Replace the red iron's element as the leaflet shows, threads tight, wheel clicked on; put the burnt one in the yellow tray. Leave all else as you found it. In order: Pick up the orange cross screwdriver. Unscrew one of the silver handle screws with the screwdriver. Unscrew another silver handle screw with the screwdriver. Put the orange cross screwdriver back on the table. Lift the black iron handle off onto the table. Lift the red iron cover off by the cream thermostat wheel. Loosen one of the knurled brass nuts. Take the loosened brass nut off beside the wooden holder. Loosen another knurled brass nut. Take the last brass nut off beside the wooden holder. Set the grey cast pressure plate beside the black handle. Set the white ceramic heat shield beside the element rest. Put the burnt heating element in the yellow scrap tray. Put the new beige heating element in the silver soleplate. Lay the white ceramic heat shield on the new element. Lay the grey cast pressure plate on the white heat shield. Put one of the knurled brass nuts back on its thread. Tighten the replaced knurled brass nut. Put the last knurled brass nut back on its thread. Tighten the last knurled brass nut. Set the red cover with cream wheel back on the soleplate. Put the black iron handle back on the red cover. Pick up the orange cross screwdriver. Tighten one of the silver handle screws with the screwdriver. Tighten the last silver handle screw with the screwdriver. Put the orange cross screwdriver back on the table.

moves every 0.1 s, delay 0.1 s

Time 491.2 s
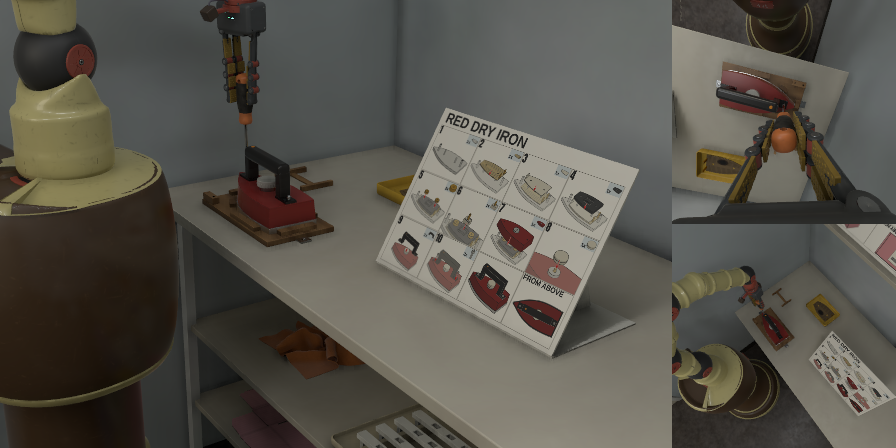C522 R456617716501600499432501573031e408481651

R500501499502558500500
R501501499502558500500
R501501499502559500500
R501501499501559500500
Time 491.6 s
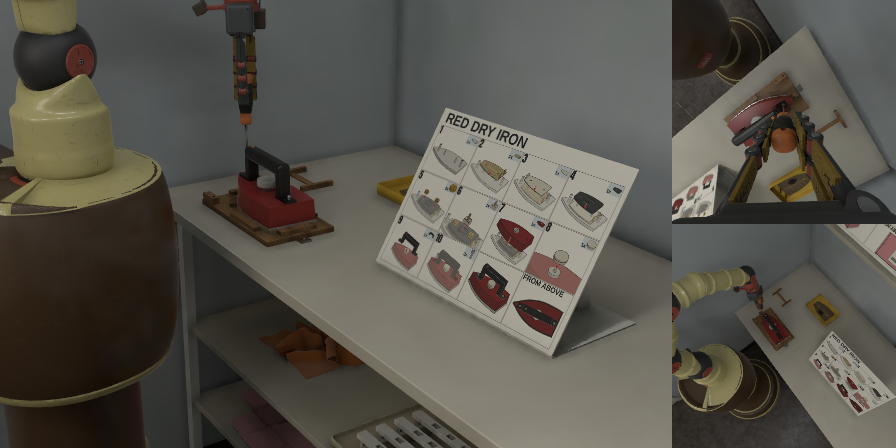C522 R457617716501600499513501599031e408481651

R501501499502558500500
R501501498502558500500
R501501498501558500500
R501501498501558500500
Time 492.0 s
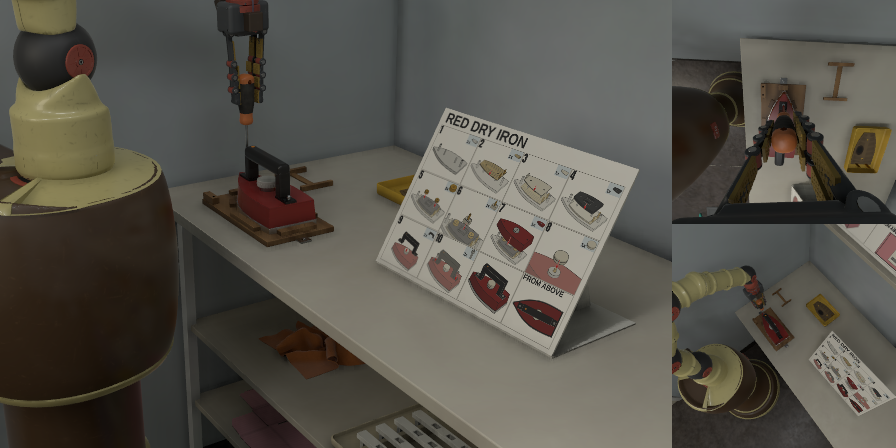C522 R457617716500600499590500543031e409481652

R500501498501558499500
R500501498501554499500
R500501498501534500500
R500501498500512500500
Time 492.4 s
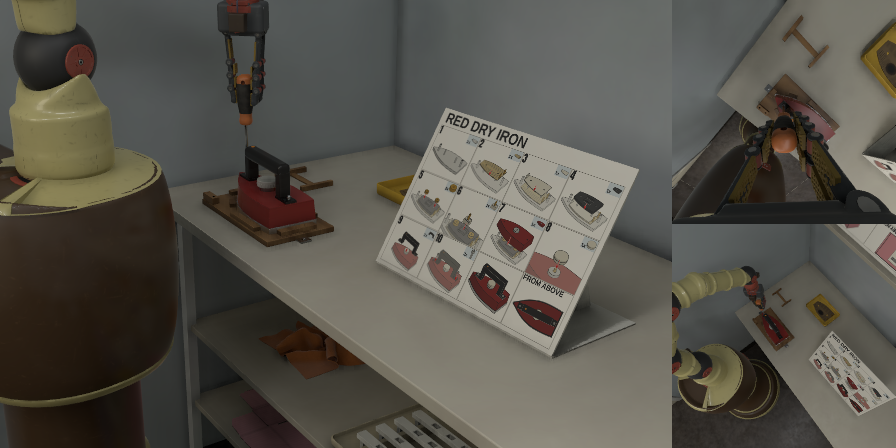C522 R457617716500600500595500470031e408481651

hold
hold
R500497498
R500493498500495500500
